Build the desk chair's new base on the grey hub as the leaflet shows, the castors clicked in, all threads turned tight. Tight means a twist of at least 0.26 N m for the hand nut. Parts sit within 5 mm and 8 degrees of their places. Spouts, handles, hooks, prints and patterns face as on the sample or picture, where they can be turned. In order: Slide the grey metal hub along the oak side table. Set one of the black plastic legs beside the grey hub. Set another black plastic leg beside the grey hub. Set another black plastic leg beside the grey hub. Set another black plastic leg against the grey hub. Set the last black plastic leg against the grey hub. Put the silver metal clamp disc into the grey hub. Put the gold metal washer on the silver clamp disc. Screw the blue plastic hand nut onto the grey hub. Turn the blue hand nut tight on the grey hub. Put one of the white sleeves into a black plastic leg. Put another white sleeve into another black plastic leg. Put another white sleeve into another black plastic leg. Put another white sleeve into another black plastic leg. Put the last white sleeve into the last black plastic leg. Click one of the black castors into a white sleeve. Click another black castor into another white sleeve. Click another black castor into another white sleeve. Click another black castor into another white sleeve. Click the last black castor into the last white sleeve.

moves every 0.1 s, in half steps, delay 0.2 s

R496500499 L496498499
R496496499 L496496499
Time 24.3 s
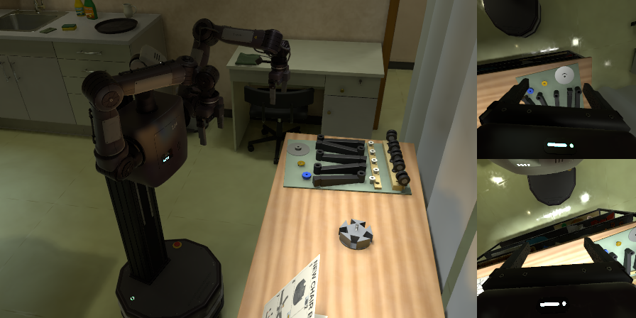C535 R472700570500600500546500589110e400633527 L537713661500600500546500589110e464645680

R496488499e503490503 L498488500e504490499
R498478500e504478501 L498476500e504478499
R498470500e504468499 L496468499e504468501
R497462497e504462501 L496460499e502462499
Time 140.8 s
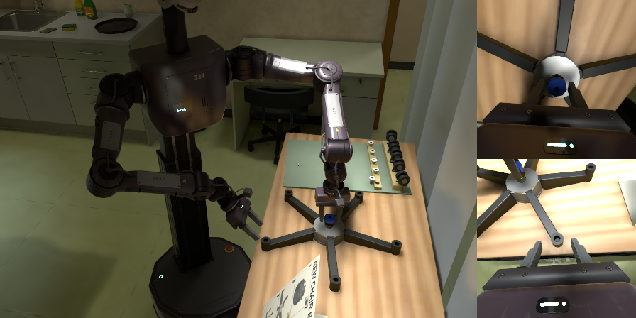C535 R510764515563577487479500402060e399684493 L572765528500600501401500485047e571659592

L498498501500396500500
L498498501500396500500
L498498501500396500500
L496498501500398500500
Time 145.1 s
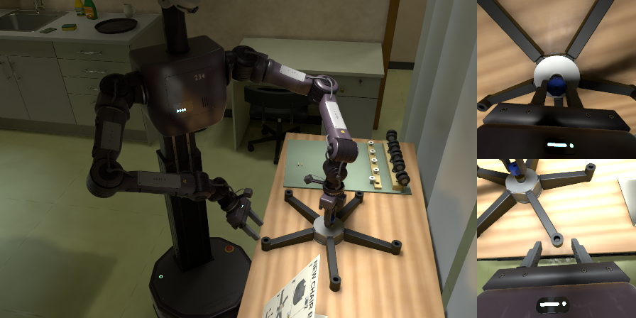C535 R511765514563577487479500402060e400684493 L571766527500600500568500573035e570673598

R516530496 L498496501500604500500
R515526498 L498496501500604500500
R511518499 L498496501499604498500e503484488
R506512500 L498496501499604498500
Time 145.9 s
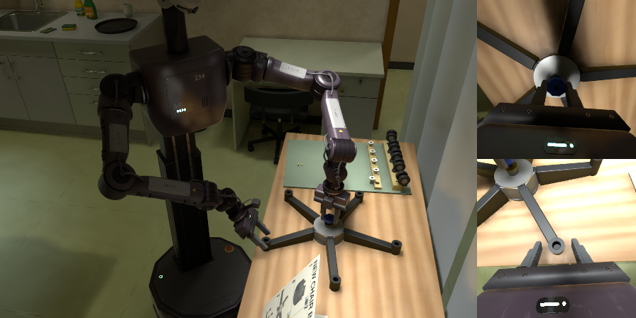C535 R516774513563577487479500402060e406688496 L571766527499600500573501432035e571668596

L498496500500602498500e500484485
L498496501498602500500
L498496501500604500500
L498496501500604498500
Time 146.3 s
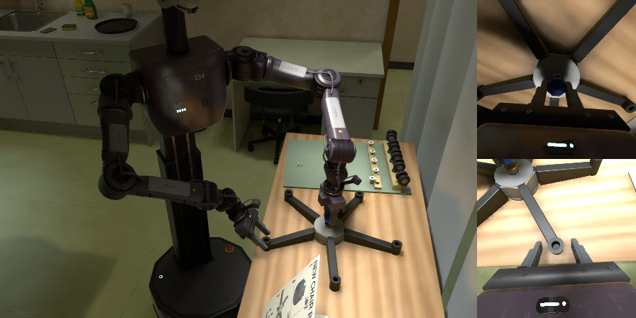C535 R516774513563577487479500402044e406688496 L571766527499600501504501400035e571664594

L498496500498604500500
L496496501500604500500e499482487
L496496499498604500500
L498496500498602500500
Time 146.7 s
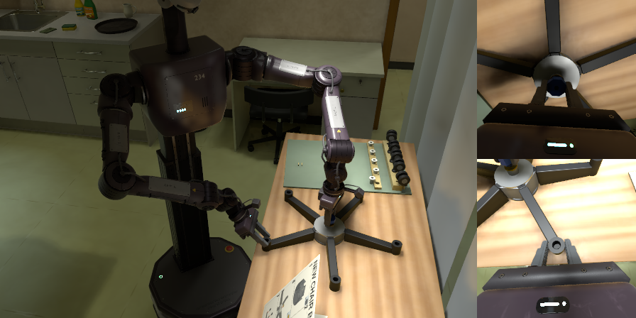C535 R516774513563577487479500402033e406688496 L572766528500600501432501427035e571661593

L498496501500604500500
L498496501500604500500
L496496501498604500500e499480487
L496496501500604500500
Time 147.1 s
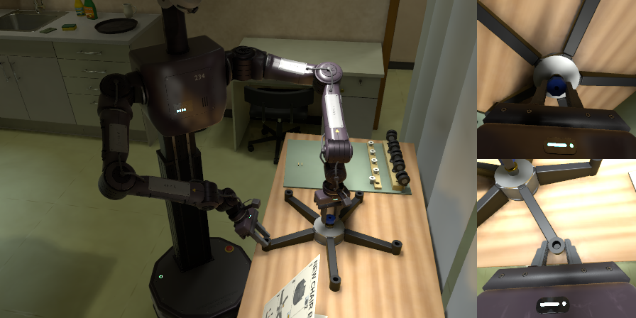C535 R516774513563577487479500402033e406688496 L572766527500600501400500496035e571658591

L496496499500602500500
L496496499498602500500
L496496501500604500500
L496496501500598500500
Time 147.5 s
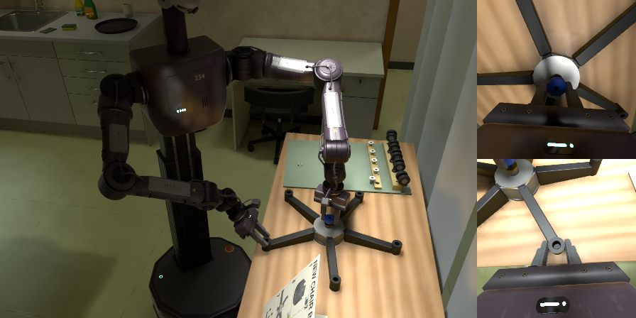C535 R516774513563577487479500402033e406688496 L572766527501600501426500568035e571654589

L496496501500560500500
hold
hold
L496496501500500500500
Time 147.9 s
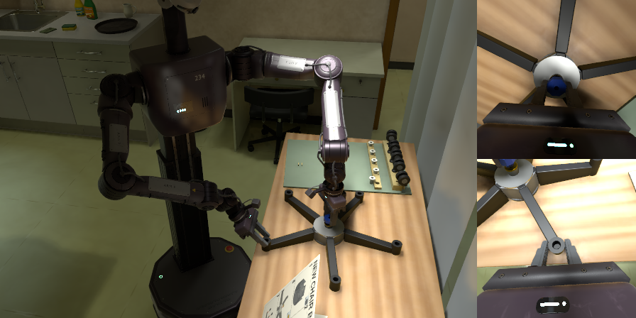C535 R516774513563577487479500402033e406688496 L572766527501600500474500597035e571652588

hold
L496496501500500500512
hold
hold
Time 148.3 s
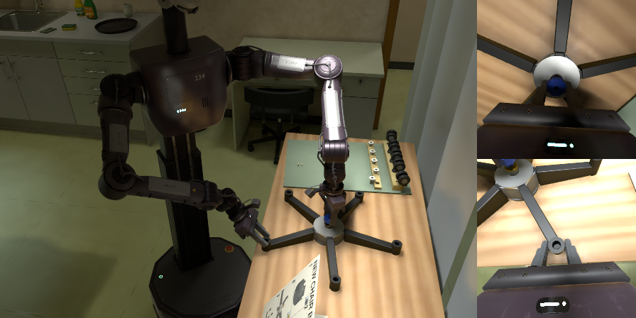C535 R516774513563577487479500402033e406688496 L572766527501600500475500597035e571652588

hold
L498498501500490500500
L500500502500454500500
L499500504500418500500
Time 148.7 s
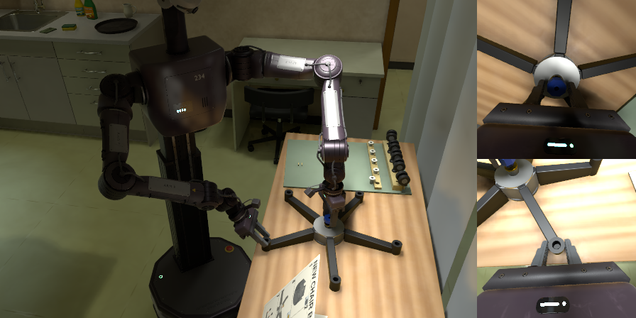C535 R516774513563577487479500402033e406688496 L571765527501600500474500597047e571652588

L497498503500400500500e500514502
L498498501500396500500
L498496501500396500500
L498498501500396500500
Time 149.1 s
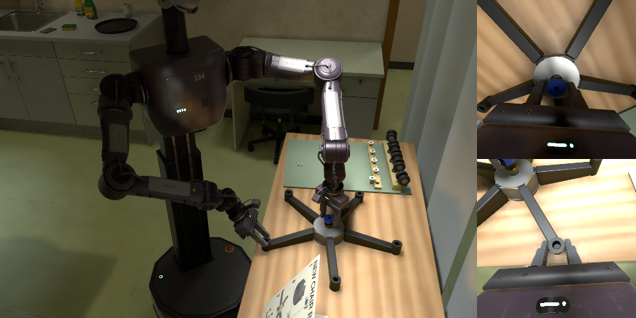C535 R516774513563577487479500402033e406688496 L571766527501600500423500564047e571655590

L500498502500396500500
L498498501500398500500
L498498501500398500500
L498498501500398498500e498512501
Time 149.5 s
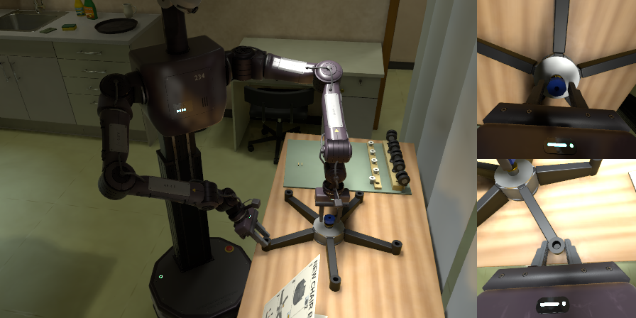C535 R516774513563577487479500402033e406688496 L572766527500600501400500490047e571659592

L498498501500396498500
L496498499500396500500
L498498501500396500500
L498498501498396500500
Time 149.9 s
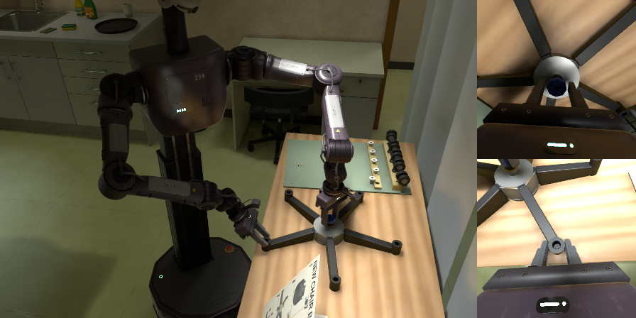C535 R516774513563577487479500402033e406688496 L571766527500600501436501423047e571663593

L498498501498396500500e498512500
L498498501500398500500
L498498501500398500500
L496498501500396500500
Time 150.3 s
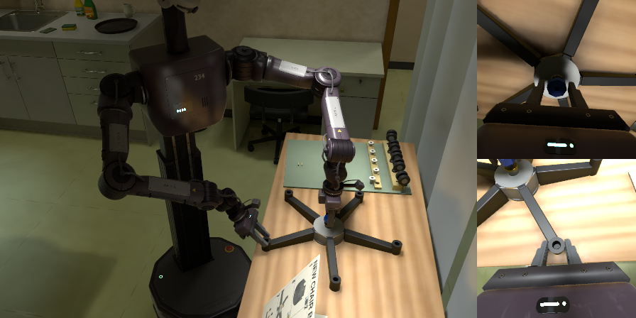C535 R516774513563577487479500402033e406688496 L572765527500600500509500400047e571665595

L498498501500396500500
L498498500500396500500
L498498501500398500500e497512497
L498498501498398500500
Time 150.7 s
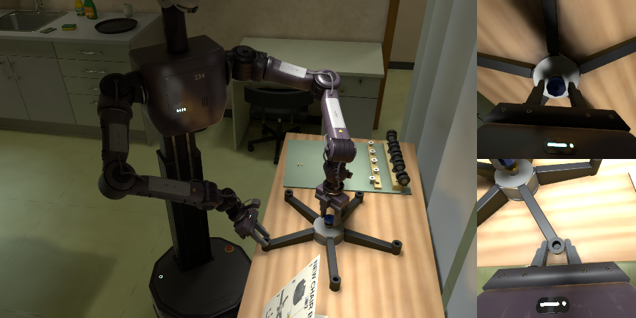C535 R516774513563577487479500402033e406688496 L572766527500600500577500436047e571669596

L498496501498396500500
L498498501500396502500
L498498501500396502500e496512493
L496498501500396500500
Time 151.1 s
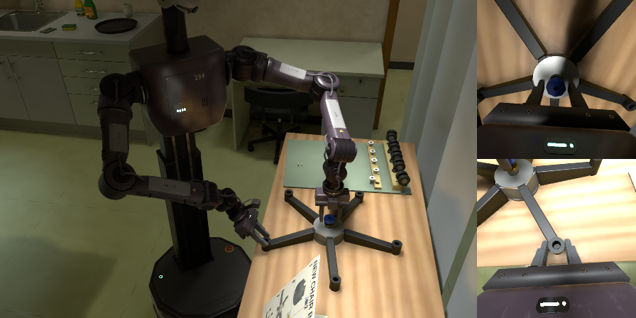C535 R516774513563577487479500402033e406688496 L572765527500600499600500509047e570672598

L498498501500398500500
L498498501500404500500
L498498501500440500500
hold
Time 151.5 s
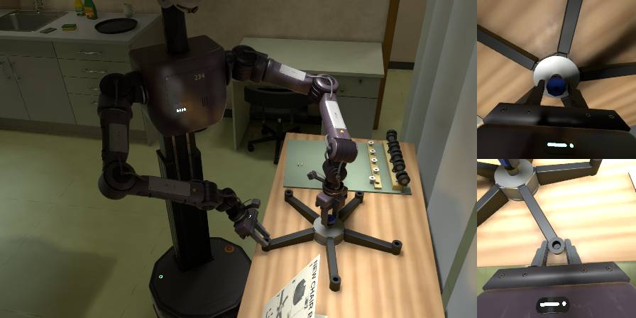C535 R516774513563577487479500402033e406688496 L572766527500600500565500576047e569674598

L498498501500498500500
L498498501500500500460
L498498501500500500460
L496498499498500500460
hold
